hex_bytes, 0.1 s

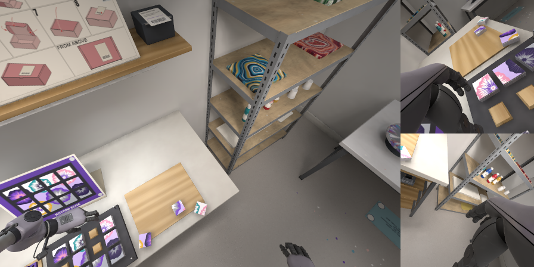R 322 775 -83, 16 99 -3, 3 3 100, 96, tips 15 -12 123, 26 105 124, 5 106 125, -16 106 122, -40 102 103. L -517 869 61, -1 100 0, -81 0 -59, 64, tips 15 -7 124, 24 -86 126, 5 -86 126, -11 -40 65, -27 -37 59. Base. Camera 956, 0 85 53, 100 0 0

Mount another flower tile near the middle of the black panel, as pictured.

8008008008008008000008008008008008008008008008008008008008008008007936B17FA80480A7B554C800800800800800800800800800800800800800800800800800800
